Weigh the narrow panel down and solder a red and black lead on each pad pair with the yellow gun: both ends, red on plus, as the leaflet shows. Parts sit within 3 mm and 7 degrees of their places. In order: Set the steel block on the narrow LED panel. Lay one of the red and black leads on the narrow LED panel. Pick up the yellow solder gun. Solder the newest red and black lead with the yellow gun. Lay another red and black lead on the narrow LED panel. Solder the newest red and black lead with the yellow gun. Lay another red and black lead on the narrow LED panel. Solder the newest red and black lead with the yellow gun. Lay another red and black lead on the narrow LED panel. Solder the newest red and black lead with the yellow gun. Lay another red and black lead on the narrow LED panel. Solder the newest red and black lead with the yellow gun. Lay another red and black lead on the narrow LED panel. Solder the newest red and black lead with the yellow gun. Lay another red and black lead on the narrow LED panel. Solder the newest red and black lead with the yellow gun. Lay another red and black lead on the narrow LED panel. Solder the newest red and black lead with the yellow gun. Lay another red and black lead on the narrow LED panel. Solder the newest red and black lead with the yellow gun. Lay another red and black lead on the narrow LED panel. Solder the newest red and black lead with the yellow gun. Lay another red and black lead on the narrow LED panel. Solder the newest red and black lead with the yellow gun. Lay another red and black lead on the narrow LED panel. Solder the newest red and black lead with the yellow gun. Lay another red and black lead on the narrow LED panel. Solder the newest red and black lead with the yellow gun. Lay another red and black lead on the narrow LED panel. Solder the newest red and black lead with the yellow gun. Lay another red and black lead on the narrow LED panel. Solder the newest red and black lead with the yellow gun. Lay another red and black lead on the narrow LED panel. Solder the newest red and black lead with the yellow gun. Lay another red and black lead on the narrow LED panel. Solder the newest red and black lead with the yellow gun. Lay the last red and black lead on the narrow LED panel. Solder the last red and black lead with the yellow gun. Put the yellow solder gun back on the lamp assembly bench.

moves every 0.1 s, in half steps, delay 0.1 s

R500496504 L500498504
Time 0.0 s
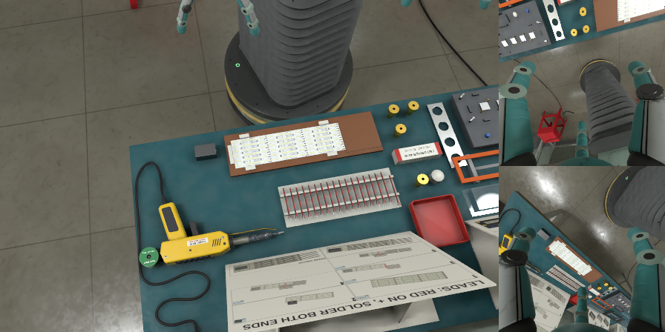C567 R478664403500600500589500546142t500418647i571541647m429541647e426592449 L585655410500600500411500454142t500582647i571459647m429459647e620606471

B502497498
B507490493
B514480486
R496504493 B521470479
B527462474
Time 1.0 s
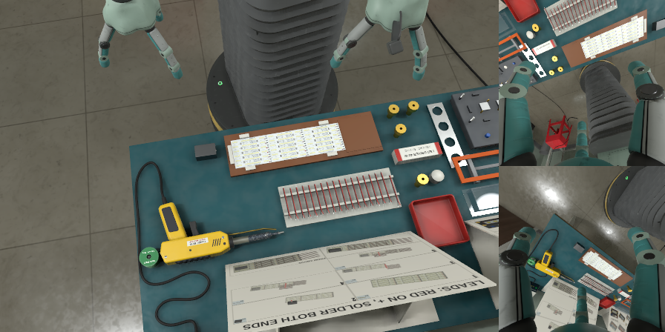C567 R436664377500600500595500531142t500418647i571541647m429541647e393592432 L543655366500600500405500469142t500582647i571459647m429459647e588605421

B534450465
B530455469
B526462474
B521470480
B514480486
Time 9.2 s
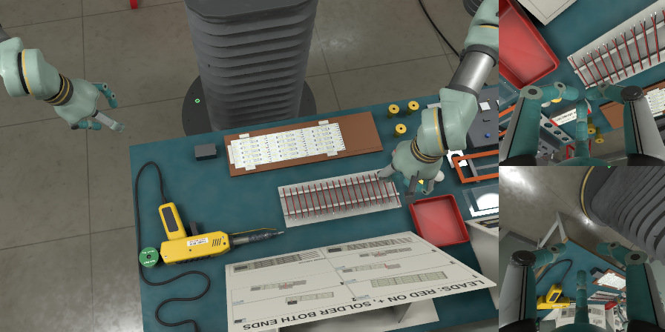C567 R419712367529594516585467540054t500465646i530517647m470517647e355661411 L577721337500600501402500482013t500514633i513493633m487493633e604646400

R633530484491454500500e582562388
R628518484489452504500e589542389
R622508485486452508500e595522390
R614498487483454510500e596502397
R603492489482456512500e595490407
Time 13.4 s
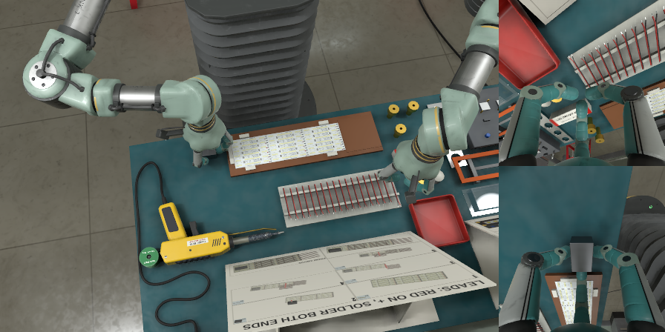C567 R468732358500600500536500593031t500475646i520512647m481511646e398673370 L577722337500600500402500482013t500514633i513493633m487493633e604646400

hold
Rt500509497
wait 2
R501478502
R508458502
R543444504t500510496i488491494m511494495
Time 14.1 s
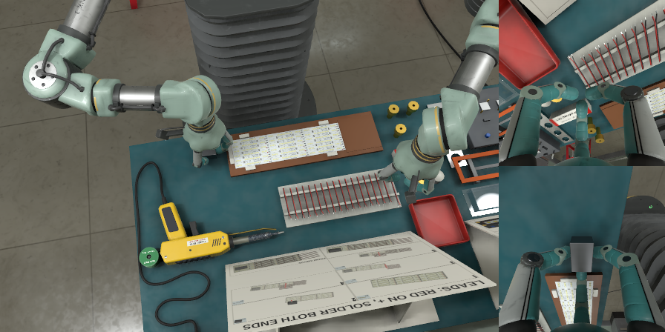C567 R468731358500600500536500593031t500475646i520512647m481510646e398671369 L577722337500600501402500482013t500514633i513493633m487493633e604646400

R581446506500498500500t500511495i487489493m513493494
R611464507500496500500t500513495i485489492m514493493
R618488508500496500500i484488492m514492493
R593512508
R556524506i484488491
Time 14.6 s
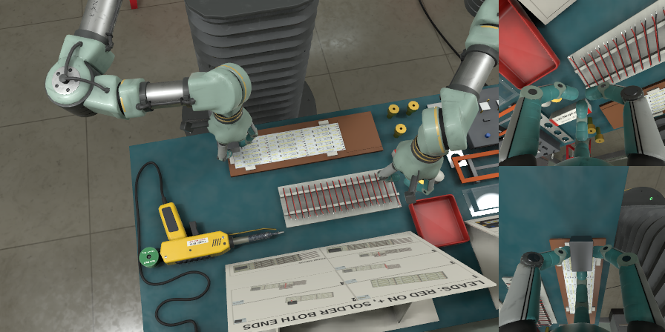C567 R488724359500600501534500594030t500475646i520512647m482510646e419669362 L577722337500600501402500482013t500514633i513493633m487493633e604646400

R523518504
R504508503497498499500
R499498503
hold
hold
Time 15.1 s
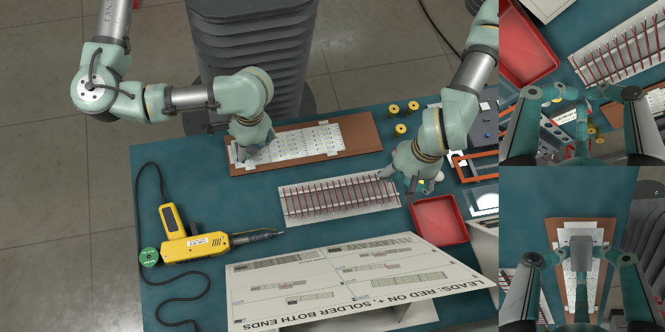C567 R492728359500600500533500594030t500475646i520511647m482510646e422671361 L577721337500600500402500482013t500514633i513493633m487493633e604646400

R496504500
R493512499
R493514499
R496510500t500510496i488491494m510494495
Rt500504499i496497499m503498499
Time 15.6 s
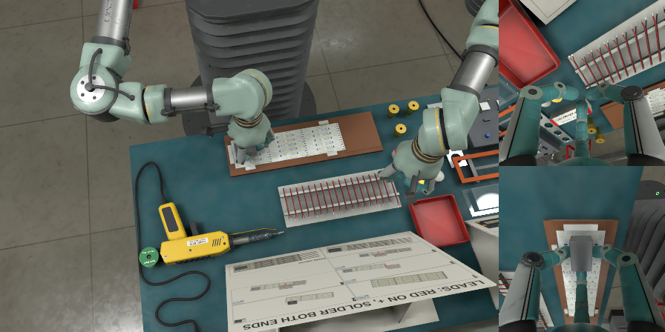C567 R492730359500600500533500594030t500475646i520511647m482510646e422673362 L577722337500600500402500482013t500514633i513493633m487493633e604646400

Rt500499500i501500500m499500500
Rt500498500i502501500m498501500
Rt500497500i503501500m498502500
Rt500496500i504502500m497502500
Rt500493500i507504500m492505500
Rt500496500
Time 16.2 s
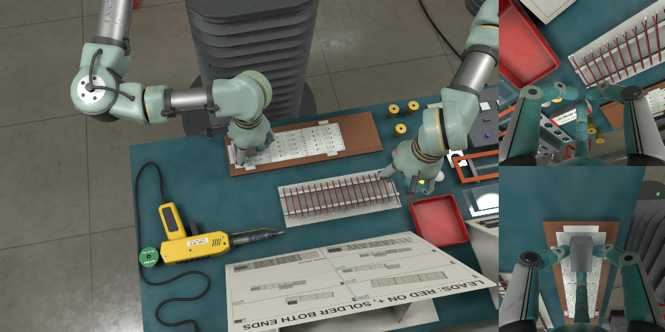C567 R492730359500600500533500594039t500470647i524514647m478512646e422673362 L577722337500600501402500482013t500514633i513493633m487493633e604646400

Ri503502500
hold
hold
hold
R498488501t500492500i507504500m493505501
R498478501t500484500i514508500m486509501
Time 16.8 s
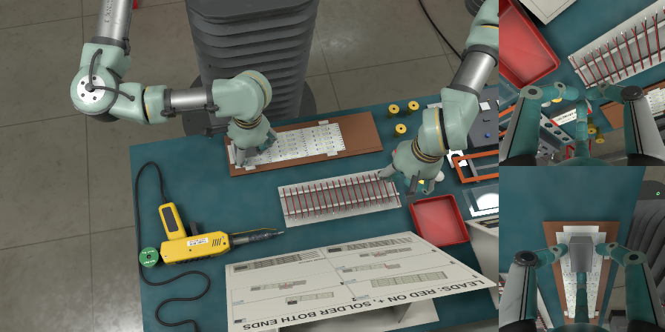C567 R492730359500600500533500594050t500467647i529516647m472516646e422673362 L577721337500600500402500482013t500514633i513493633m487493633e604646400

R496456497t500480500i517510500m483510500
R491440489
R474434462502498499500
R456440433502494499500
R439456406500484500500
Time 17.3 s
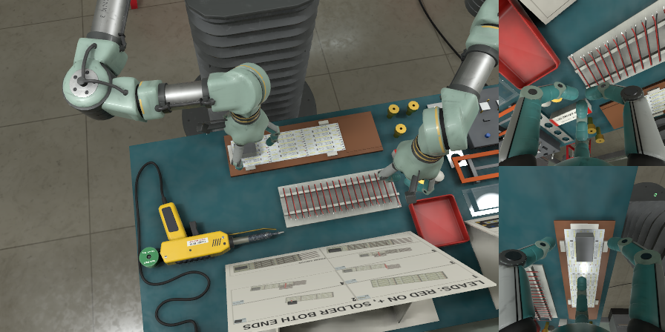C567 R489720355500600500533500595090t500446647i546526647m454526647e418664361 L577721337500600500402500482013t500514633i513493633m487493633e604646400

R432470394500474500500
R428482387500466500500
R428488387500460500500
R428492387498456501500
R428496387498454501500
